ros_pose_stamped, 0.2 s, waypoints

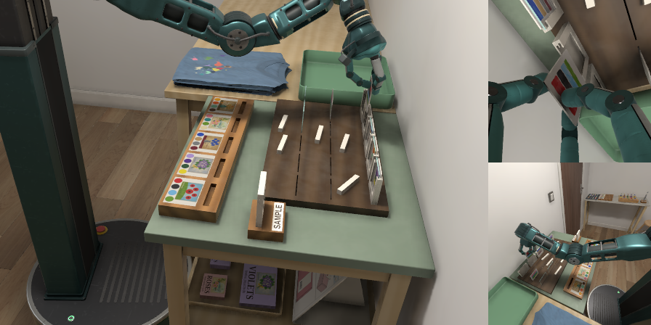R 723 -34 153, 29 6 -96, -34 94 -4, 20, tips 0 -27 152, 0 0 145, -24 14 153. Base. Camera 376 -1119 649, 4 83 -56, 100 -2 3
pose: {position: {x: 0.7230, y: -0.0340, z: 0.1526}, orientation: {x: -0.176, y: 0.973, z: 0.005, w: 0.147}}
gripper: {position: 0.0201}
thumb: {thumb_x: 0.0000, thumb_y: -0.0273, thumb_z: 0.1523}
index: {index_x: -0.0003, index_y: -0.0002, index_z: 0.1450}
middle: {middle_x: -0.0238, middle_y: 0.0137, middle_z: 0.1533}
base: {forward: 0.0000, left: 0.0000, turn_left: 0.000}

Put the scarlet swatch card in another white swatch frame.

pose: {position: {x: 0.7327, y: -0.0376, z: 0.1475}, orientation: {x: -0.178, y: 0.973, z: 0.004, w: 0.147}}
gripper: {position: 0.0229}
thumb: {thumb_x: 0.0000, thumb_y: -0.0258, thumb_z: 0.1516}
index: {index_x: -0.0076, index_y: -0.0048, index_z: 0.1387}
middle: {middle_x: -0.0218, middle_y: 0.0125, middle_z: 0.1525}
